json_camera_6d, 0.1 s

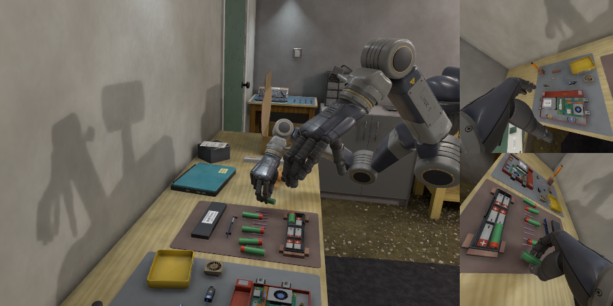R 120 148 1215, -4 95 31, -57 23 -79, 14, tips 15 32 124, 24 60 126, 6 61 125, -10 42 57, -22 41 52. L 158 37 674, -2 95 31, 94 -9 33, 96, tips 15 12 123, 21 -106 124, 4 -106 125, -13 -107 122, -28 -104 102. Base. Camera 572, 2 -95 -32
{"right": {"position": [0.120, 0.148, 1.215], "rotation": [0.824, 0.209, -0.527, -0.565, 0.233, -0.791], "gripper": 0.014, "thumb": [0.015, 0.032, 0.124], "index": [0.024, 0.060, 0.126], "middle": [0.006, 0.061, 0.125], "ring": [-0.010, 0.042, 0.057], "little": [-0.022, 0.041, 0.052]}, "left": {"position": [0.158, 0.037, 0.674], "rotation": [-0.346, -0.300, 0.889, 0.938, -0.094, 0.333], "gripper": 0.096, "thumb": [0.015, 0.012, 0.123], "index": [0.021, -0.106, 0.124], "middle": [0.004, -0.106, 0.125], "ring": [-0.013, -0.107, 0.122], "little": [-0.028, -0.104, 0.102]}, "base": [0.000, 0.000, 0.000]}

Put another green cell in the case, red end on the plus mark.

{"right": {"position": [0.146, 0.149, 1.194], "rotation": [0.614, 0.287, -0.735, -0.785, 0.121, -0.608], "gripper": 0.001, "thumb": [0.016, 0.043, 0.121], "index": [0.023, 0.054, 0.124], "middle": [0.006, 0.056, 0.123], "ring": [-0.010, 0.042, 0.057], "little": [-0.021, 0.041, 0.052]}, "left": {"position": [0.158, 0.038, 0.674], "rotation": [-0.346, -0.302, 0.888, 0.938, -0.093, 0.334], "gripper": 0.096, "thumb": [0.015, 0.012, 0.123], "index": [0.021, -0.106, 0.124], "middle": [0.004, -0.106, 0.125], "ring": [-0.013, -0.107, 0.122], "little": [-0.028, -0.104, 0.102]}, "base": [0.000, 0.000, 0.001]}
